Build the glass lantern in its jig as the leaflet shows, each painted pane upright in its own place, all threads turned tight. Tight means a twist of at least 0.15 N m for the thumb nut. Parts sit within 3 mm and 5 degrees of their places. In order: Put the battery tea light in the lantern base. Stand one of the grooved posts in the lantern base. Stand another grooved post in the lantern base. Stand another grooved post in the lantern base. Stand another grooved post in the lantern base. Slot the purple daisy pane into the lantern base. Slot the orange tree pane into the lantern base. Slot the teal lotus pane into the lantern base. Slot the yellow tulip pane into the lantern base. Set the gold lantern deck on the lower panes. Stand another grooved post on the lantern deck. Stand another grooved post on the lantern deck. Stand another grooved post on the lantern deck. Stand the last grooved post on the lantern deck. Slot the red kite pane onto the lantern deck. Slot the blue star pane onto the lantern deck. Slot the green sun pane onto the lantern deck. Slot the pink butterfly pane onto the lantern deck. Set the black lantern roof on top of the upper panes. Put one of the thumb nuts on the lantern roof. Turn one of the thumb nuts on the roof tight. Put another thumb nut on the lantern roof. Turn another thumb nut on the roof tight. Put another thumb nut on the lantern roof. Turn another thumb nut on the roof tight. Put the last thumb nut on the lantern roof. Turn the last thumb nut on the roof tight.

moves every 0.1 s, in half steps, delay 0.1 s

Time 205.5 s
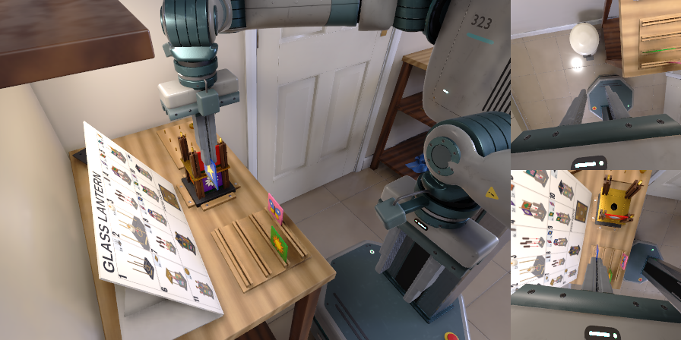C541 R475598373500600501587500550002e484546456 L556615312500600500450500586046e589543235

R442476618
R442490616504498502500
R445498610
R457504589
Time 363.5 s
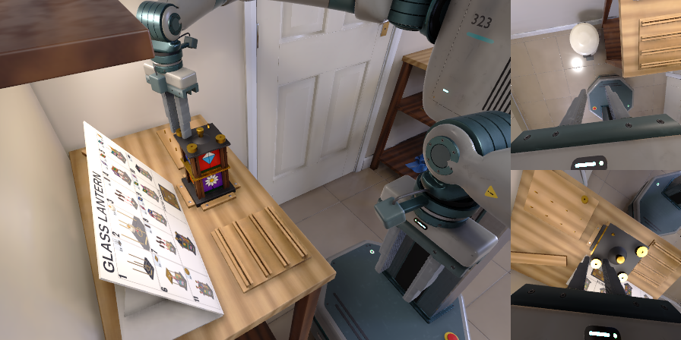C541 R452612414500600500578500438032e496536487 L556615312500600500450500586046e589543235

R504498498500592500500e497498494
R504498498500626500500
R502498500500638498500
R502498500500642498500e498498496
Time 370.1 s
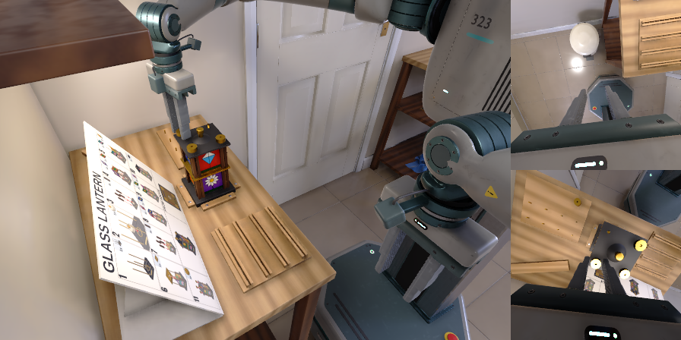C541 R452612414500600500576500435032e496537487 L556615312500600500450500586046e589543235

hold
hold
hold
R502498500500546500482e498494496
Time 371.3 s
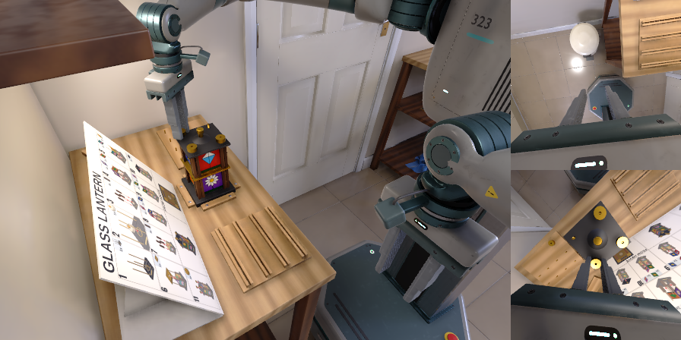C541 R452612414500600500458500409023e496536487 L556615312500600500450500586046e589543235

R502498500500642500500
R502498500500644500500
R504498502500644500500e497498494
R504498502500642500500
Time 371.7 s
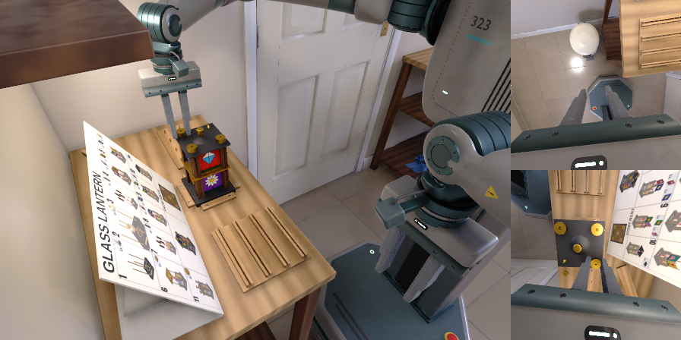C541 R452612414500600500402500480023e496536487 L556615312500600500450500586046e589543235

R504498502500642498500
R504498502500642498500e497500494
R504498502500644498500
R504498500500644500500e498494496
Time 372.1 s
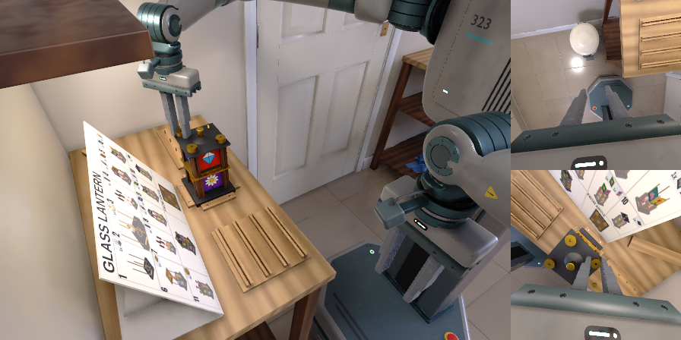C541 R452613414500600500419500558023e496536487 L556615312500600500450500586046e589543235

R504498500500644500500
R504498500500642498500
R504498500500642498500e497500494
R504498500500642498500
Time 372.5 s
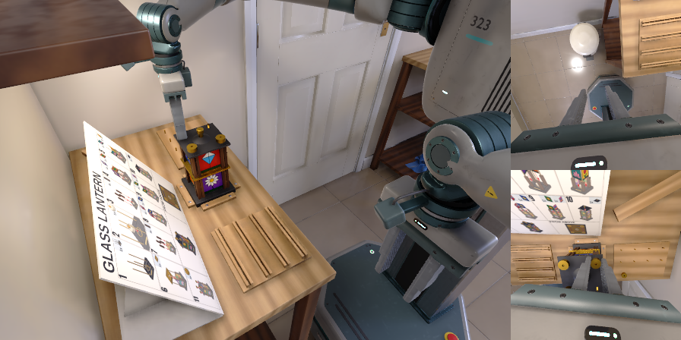C541 R452613414500600500488500599023e496535487 L556615312500600500450500586046e589543235

R504498500500642500500
R504498500500644500500e498496496
R504498500500644500500
R504498500500644500500
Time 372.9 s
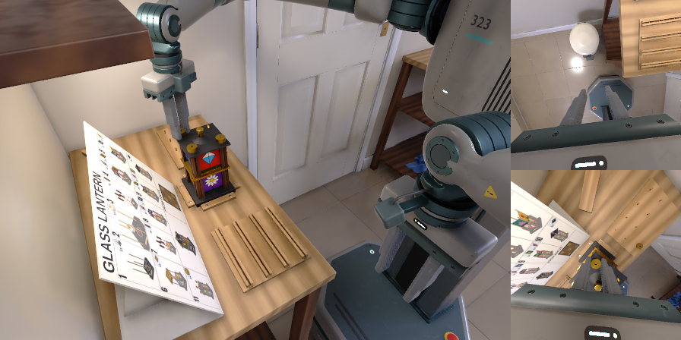C541 R452613414500600500565500576023e496535486 L556615312500600500450500586046e589543235

R504498500500642500500
R504498500500642500500e497498494
R504498500500634500500
R504498500500598500500
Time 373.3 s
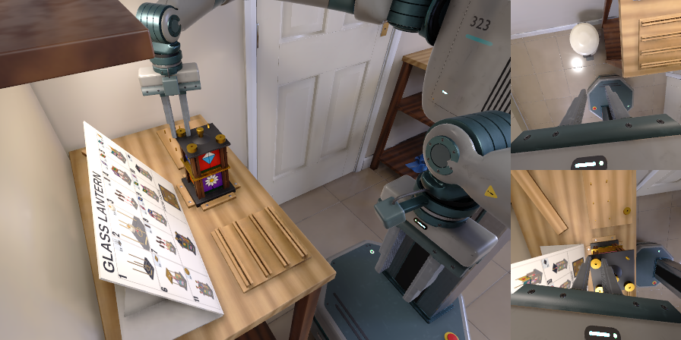C541 R452613414500600500600500504023e496535486 L556615312500600500450500586046e589543235

hold
hold
hold
hold
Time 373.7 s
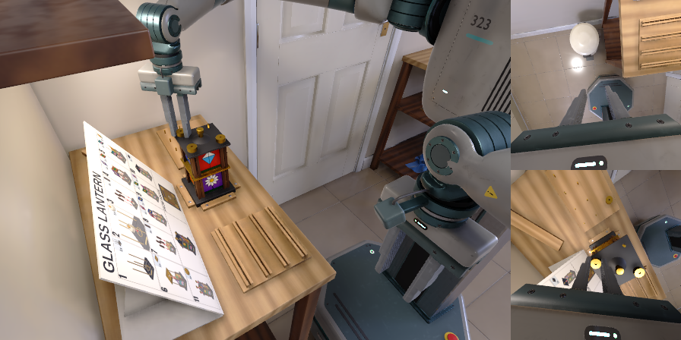C541 R452613414500600500598500481023e496535486 L556615312500600500450500586046e589543235

hold
R504498500500454500510
R504498500500408500509e497498494
R502498500500374500500
R502496498500362500500
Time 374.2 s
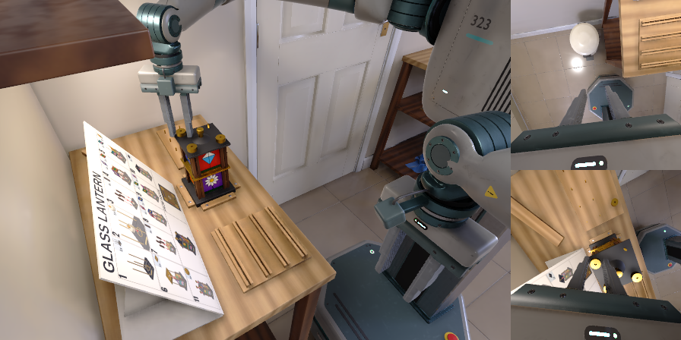C541 R452613414500600500599500512032e496535487 L556615312500600500450500586046e589543235

R502498498500358500500
R502498498500358500500e498498496
R502496500500358500500
R502496500500358502500
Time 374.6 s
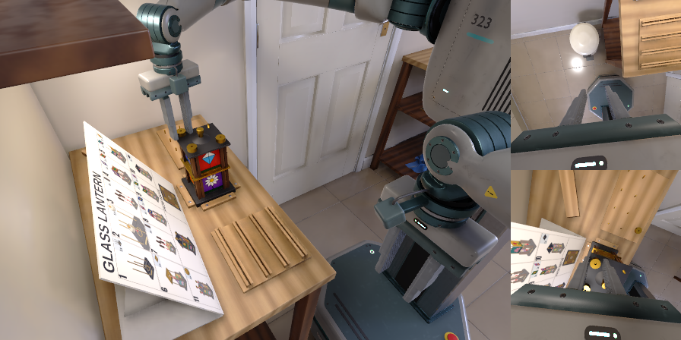C541 R452613414500600500559500580032e496535487 L556615312500600500450500586046e589543235

R504496500500358500500
R502498500500358500500e497500494
R502498498500356500500
R502498498500356502500
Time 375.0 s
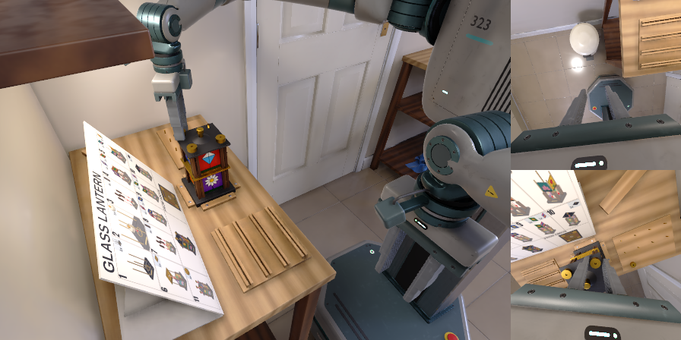C541 R452613414500600500481500598032e496535487 L556615312500600500450500586046e589543235

R504498498500358502500
R504498500500358502500e497502494
R502496500500358500500
R502496500502358500500
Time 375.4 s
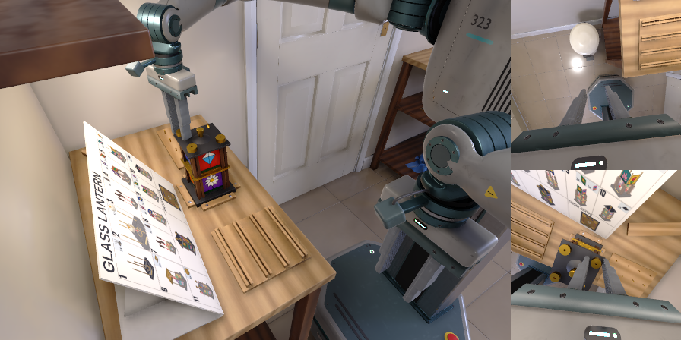C541 R452613414500600500415500552032e496536487 L556615312500600500450500586046e589543235

R502496498500358502500e497502494
R502498500500356502500
R502498500500356502500
R504498500500358502500e497500494
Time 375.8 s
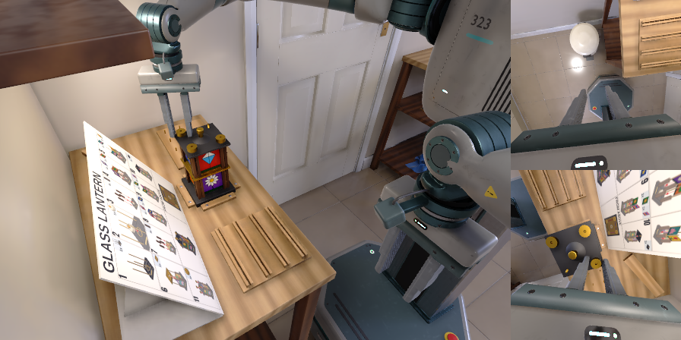C541 R452613414500600500404500472032e496536487 L556615312500600500450500586046e589543235

R504498500500358500500
R502498500500358500500
R502498500500358502500e497502494
R502498498500358502500
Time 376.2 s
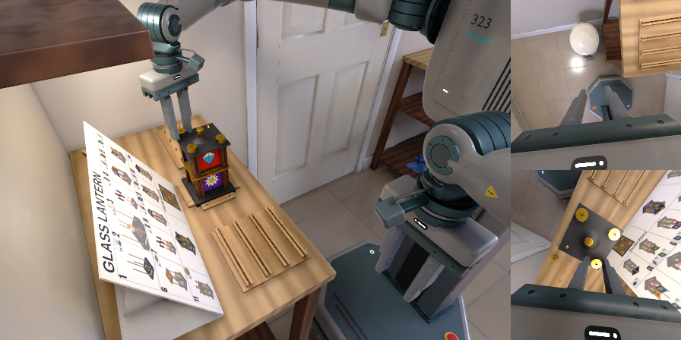C541 R452613414501600500446500416032e496536487 L556615312500600500450500586046e589543235

R502496498500356502500
R504496500500356502500e498498496
R504498500500358500500
R502498500500366500500
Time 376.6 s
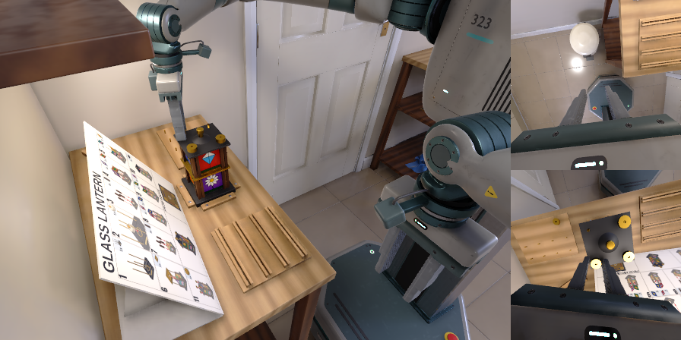C541 R452613414500600500536500407032e496536487 L556615312500600500450500586046e589543235

R502498498500404500500
R502496498500446500500
hold
hold
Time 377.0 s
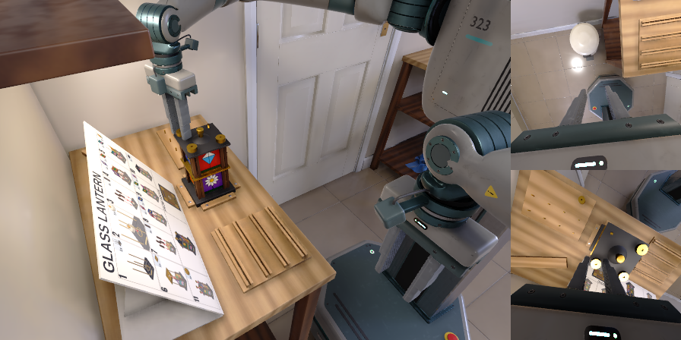C541 R452613414500600500578500437032e496537487 L556615312500600500450500586046e589543235

hold
hold
R502498500500548502482
R502498500500594500500e497496494
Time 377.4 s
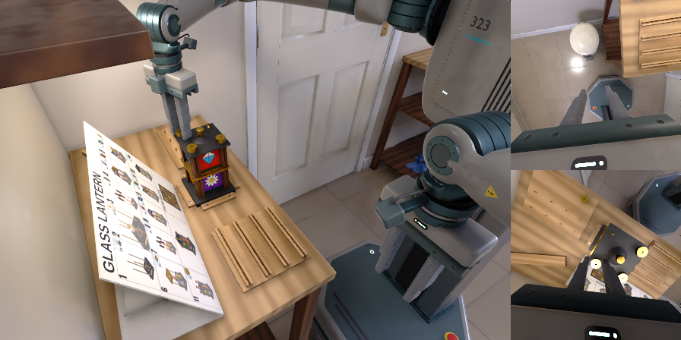C541 R452613414500600500575500434024e496537487 L556615312500600500450500586046e589543235

R504498500500628500500
R502498500500638500500
R502498500500642500500e497500494
R502498500500642500500
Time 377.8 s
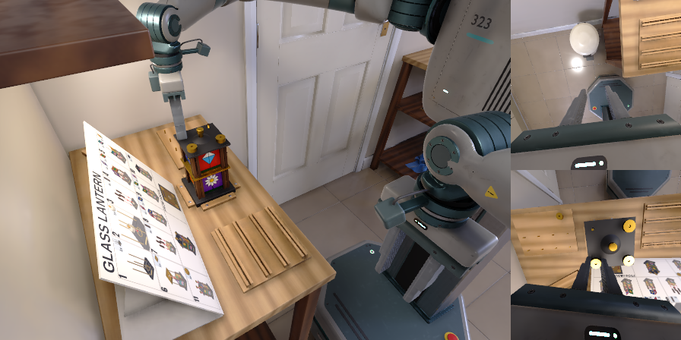C541 R452613414500600500508500400024e496536487 L556615312500600500450500586046e589543235

R502498500500642500500
R502498500500642500500e498498496
R502498500500644500500
R504498500500644500500
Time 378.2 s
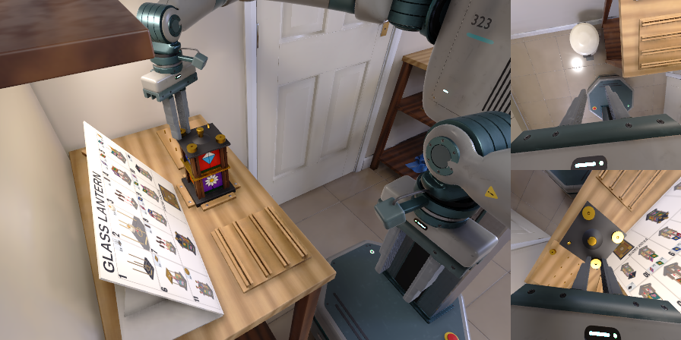C541 R452613414500600500432500426024e496536487 L556615312500600500450500586046e589543235

R504500500500644500500e497498494
R504500500500642500500
R504500500500642500500
R504500500500642500500e498496496
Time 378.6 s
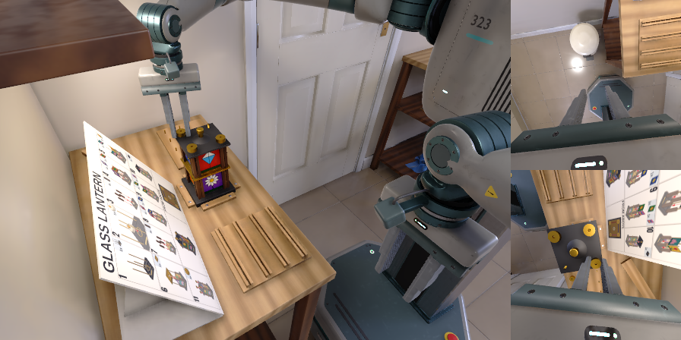C541 R452613414500600500400500490024e496536487 L556615312500600500450500586046e589543235

R504500500498644500500
R504500500498644500500
R504500500498642498500
R504500500500642498500e497500494
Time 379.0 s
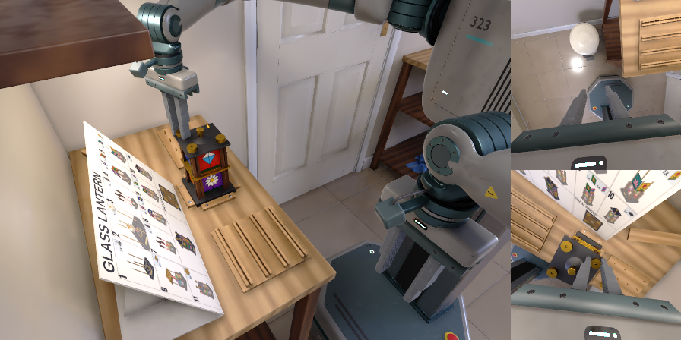C541 R452613414499600500433500574024e496536487 L556615312500600500450500586046e589543235

R504500500500642498500
R504500500500644498500
R504500500498644498500e497498494
R504500500498644500500
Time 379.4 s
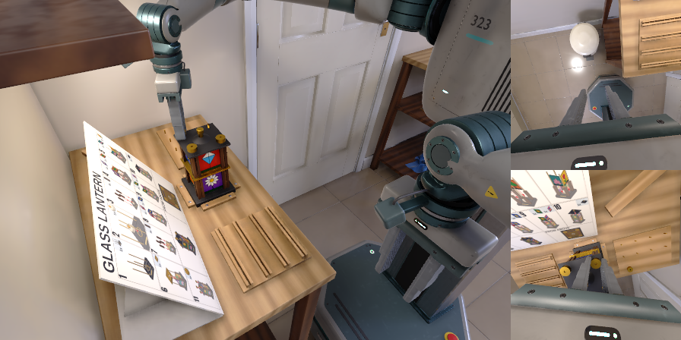C541 R452613414500600500509500600024e496535486 L556615312500600500450500586046e589543235

R504500500500642500500
R504500500500642500500
R504500500500642500500e498496496
R504500500498644500500
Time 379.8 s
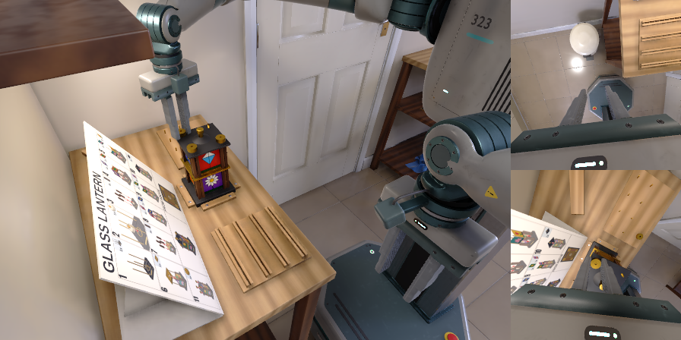C541 R452613414500600500580500561024e496535486 L556615312500600500450500586046e589543235

R504500500498644500500
R504500500498636500500
R504500500500596500500
R504500500500552500500
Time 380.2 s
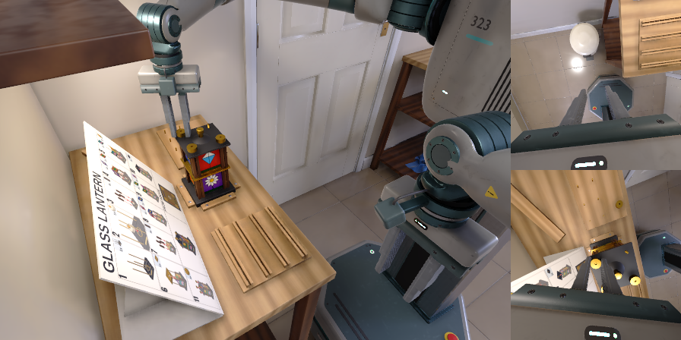C541 R452613414500600500600500495024e496535487 L556615312500600500450500586046e589543235

hold
hold
hold
hold
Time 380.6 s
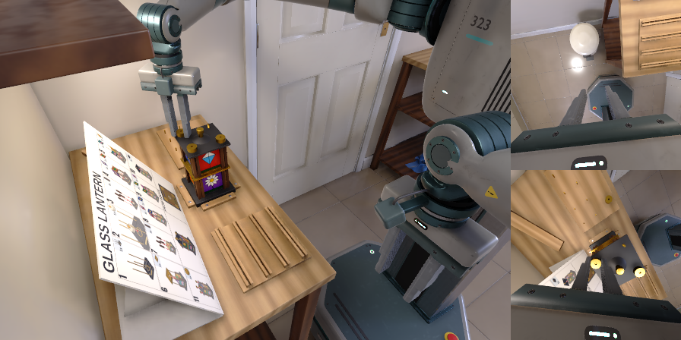C541 R452613414500600500598500480024e496535487 L556615312500600500450500586046e589543235

R504500500500456500510e497498494
R504500500500410500508
R502498498500376500500
R502498498500366500500e497502494
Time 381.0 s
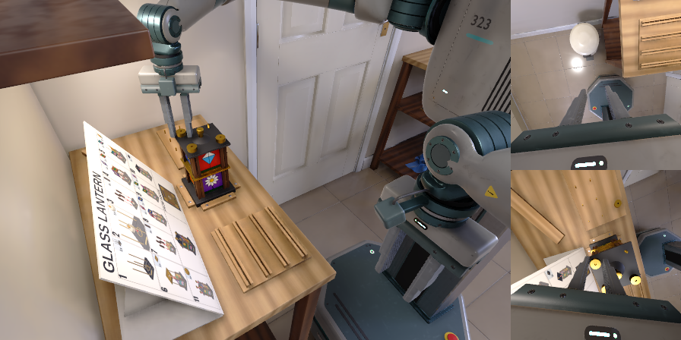C541 R452613414500600500598500519032e496535487 L556615312500600500450500586046e589543235

R502496498500362500500
R502496498500362502500e497498494
R502496500500362502500
R502498500500362502500
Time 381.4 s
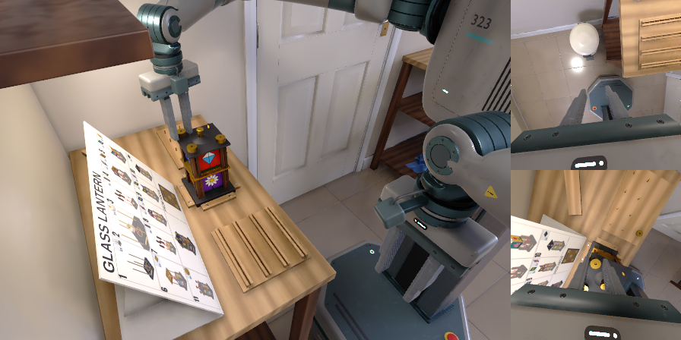C541 R452613414500600500563500578032e496535487 L556615312500600500450500586046e589543235

R502498500500362500500e498500496
R502498500502362500500
R502496498502362500500
R504496498500362500500e497500494
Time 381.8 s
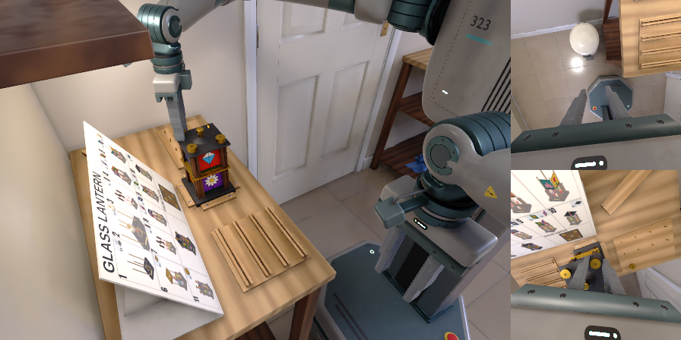C541 R452613414500600500488500599032e496535487 L556615312500600500450500586046e589543235

R504498498500362500500
R504498500500368502500
R502498500500406502500
hold
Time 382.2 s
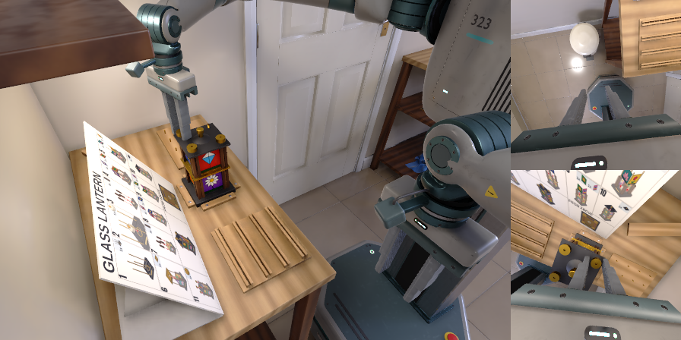C541 R452613414500600500418500557032e496536487 L556615312500600500450500586046e589543235

R502498500500482500500
hold
hold
hold
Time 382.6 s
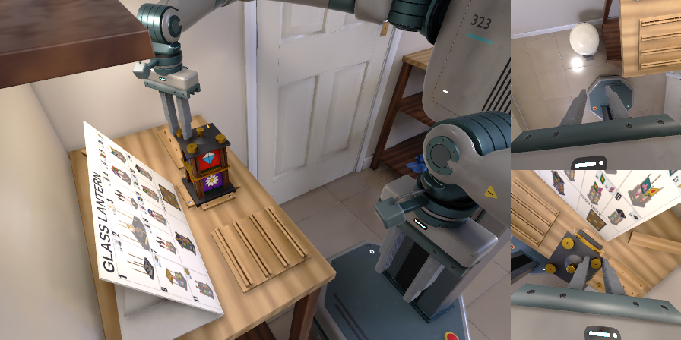C541 R452613414500600500414500550032e496536487 L556615312500600500450500586046e589543235

R502498500500544500482e498494496
R502498500500588500500
R502496498500622500500
R502496498500634500500
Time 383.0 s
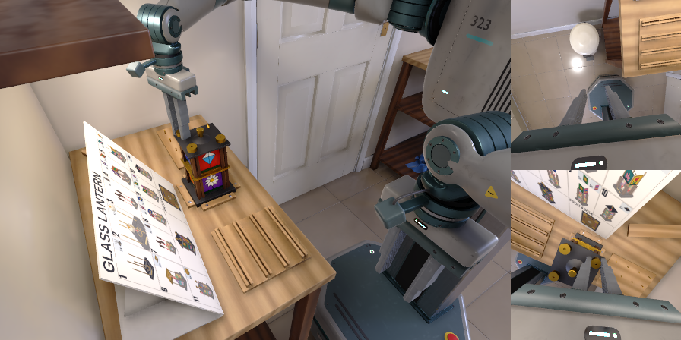C541 R452613414500600500439500579022e496536487 L556615312500600500450500586046e589543235

R502498500500638500500e497498494
R502498500500634500500
R502498500500610500500
R502498500500482500500
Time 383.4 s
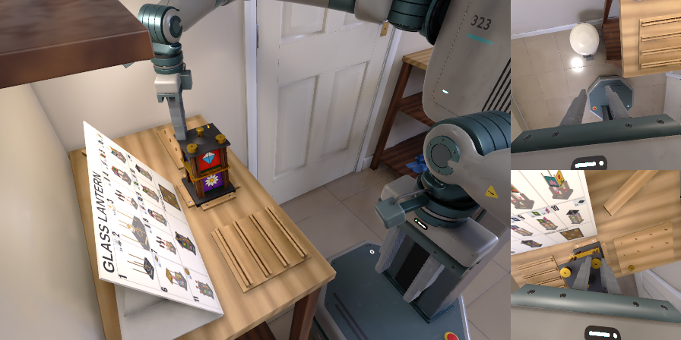C541 R452613414500600500502500600022e496535487 L556615312500600500450500586046e589543235

L502498500
hold
hold
hold
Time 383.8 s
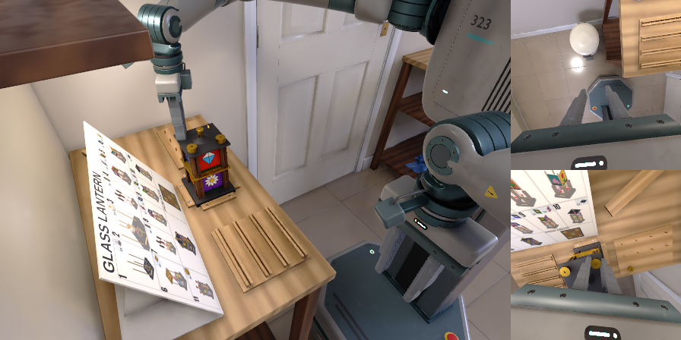C541 R452613414500600500487500599022e496536487 L556615312500600500450500586046e589543235

R504498500500514500500
R504498500500532500500
R504498500500546500500
R504498500500550500500e497498494
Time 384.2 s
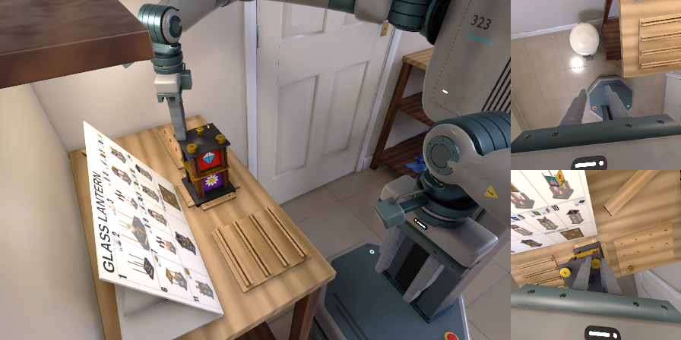C541 R452613414500600500499500600022e496536487 L556615312500600500450500586046e589543235

R502498500500538500500
hold
hold
hold
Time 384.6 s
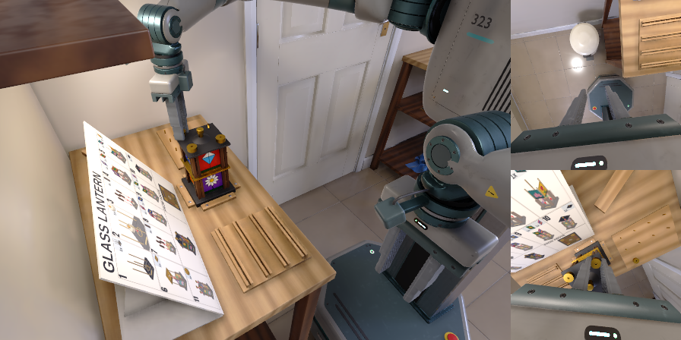C541 R452613414500600500514500599022e496536487 L556615312500600500450500586046e589543235

hold
R502498500500502500512
hold
hold
hold
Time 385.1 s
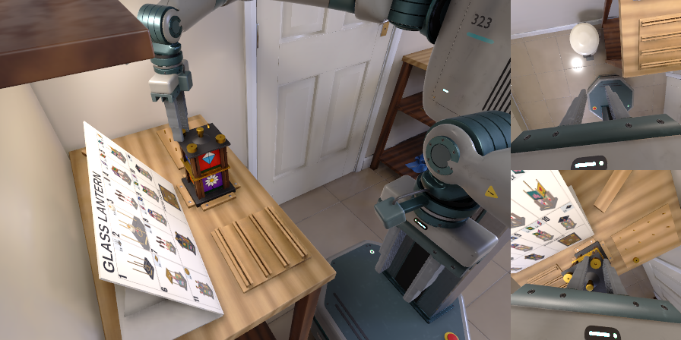C541 R452613414500600500515500599034e496536487 L556615312500600500450501586046e589543235

hold
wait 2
R504474498
R506450502
R510432523500490500500
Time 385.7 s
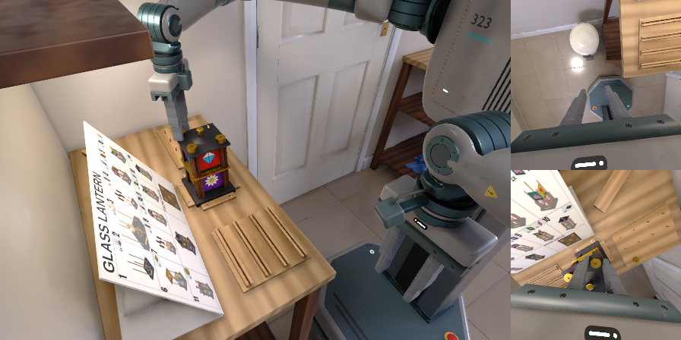C541 R452610414500600500515500599034e496535487 L556615312500600500450501586046e589543235

R518434548500480500500
R524456574500468500500
R529482591500460500500
R532520599502454500500
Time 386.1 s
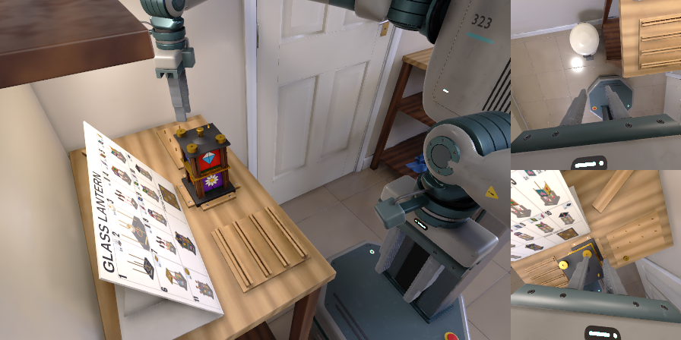C541 R456602424500600499500501600034e502533496 L556615312500600500450500586046e589543235

R532550599502454500500
R530578593502456500500
R529594585500460500500
R527606581500464500500e542526548
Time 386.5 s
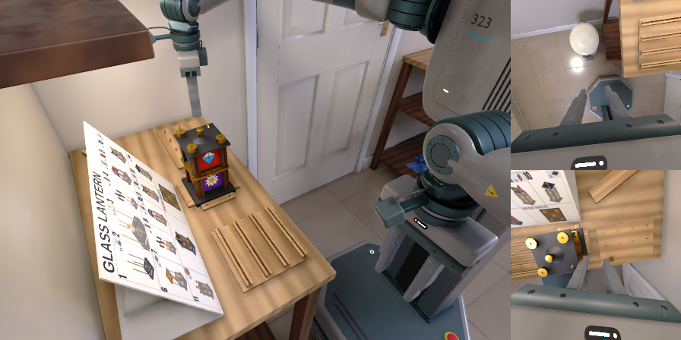C541 R460613440500600500474500597034e511538508 L556615312500600500450500586046e589543235

R526608578500466500500
R524606574502468500500
R523602566502470500500
R518590548500476502500
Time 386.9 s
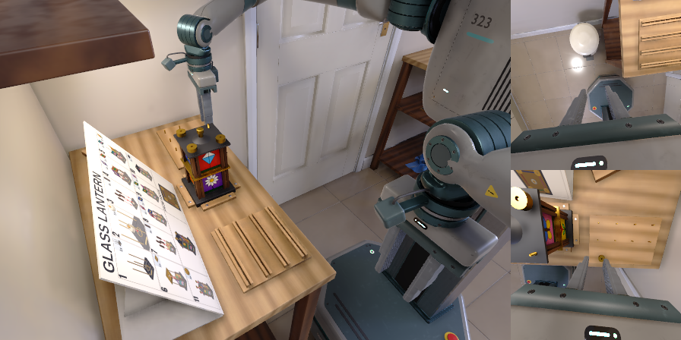C541 R464632452500600500456500590034e518542514 L556615312500600500450500586046e589543234

R513576533500484502500
R509562517
R505552506
R504534500
